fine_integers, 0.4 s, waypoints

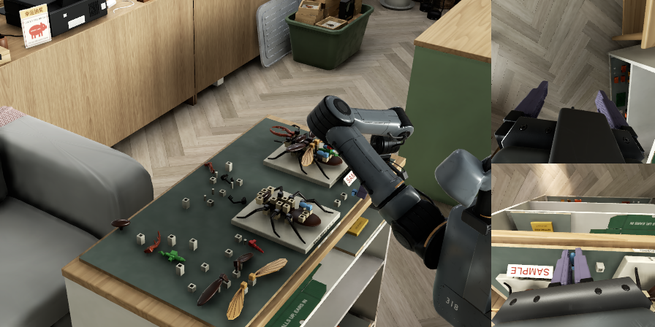R -158 -638 887, 6 -24 -97, 82 57 -9, 11. L 462 -37 707, 0 0 -100, 0 -100 0, 94. Base. Camera 1135 634 2110, -47 -70 -54, -84 55 2
-15753,-63796,88708,13575,26320,-2825,1135,46178,-3677,70664,-31415,0,1,9400,0,0,0

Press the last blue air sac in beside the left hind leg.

-11517,-65099,93261,10135,27430,-3978,0,46180,-3683,70666,-31410,3,6,9400,1,11,2
